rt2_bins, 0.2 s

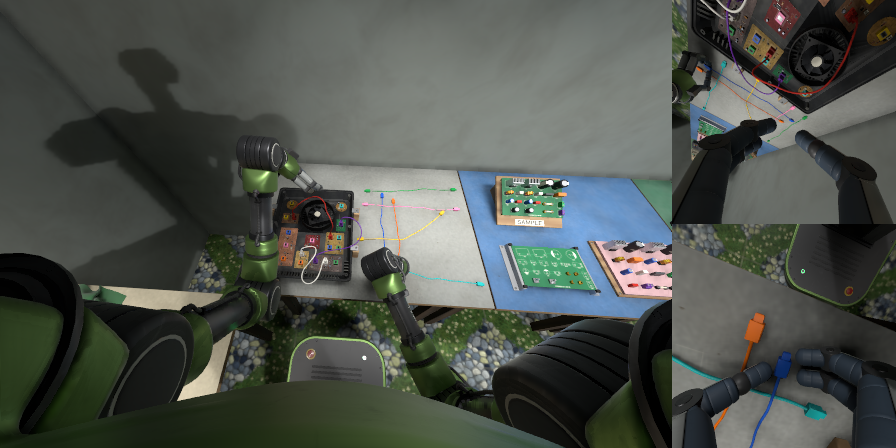R 369 -157 1, 0 0 -100, -44 90 0, 23, tips 0 -20 129, 12 19 130, -12 19 130. L 578 109 252, 16 -54 -83, 84 52 -18, 28, tips 0 21 146, 12 -17 146, -12 -31 147. Base. Camera 101 4 802, 52 3 -85, 6 -100 0

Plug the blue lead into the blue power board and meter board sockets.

0 128 128 128 128 128 128 211 128 130 128 128 126 128 128 126 128 128 128 128 128 128 128 199 128 128 128 128 128 128 128 128 128 128 128 128
